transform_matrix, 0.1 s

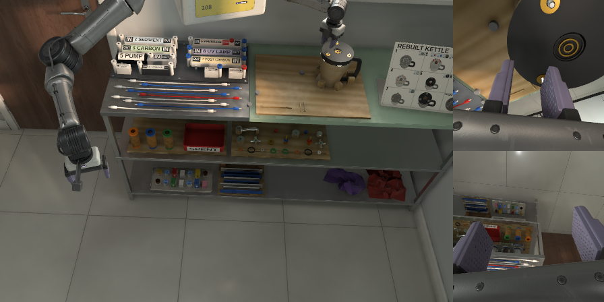R 490 -540 365, 0 0 -100, 0 -100 0, 94. L -72 543 239, 0 0 -100, 85 52 0, 34. Base. Camera 1278 -337 1456, -57 17 -80, 26 97 2
right matrix: 1.000 0.000 0.001 0.490 0.000 -1.000 -0.001 -0.540 0.001 0.001 -1.000 0.365; gripper: 0.094
left matrix: -0.520 0.854 0.001 -0.072 0.854 0.520 0.002 0.543 0.001 0.002 -1.000 0.239; gripper: 0.034
base: 0.000 0.000 0.000

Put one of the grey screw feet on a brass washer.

right matrix: 1.000 0.000 0.000 0.490 0.000 -1.000 0.000 -0.539 0.000 0.000 -1.000 0.365
left matrix: -0.741 0.672 0.000 -0.104 0.672 0.741 0.002 0.501 0.001 0.002 -1.000 0.234
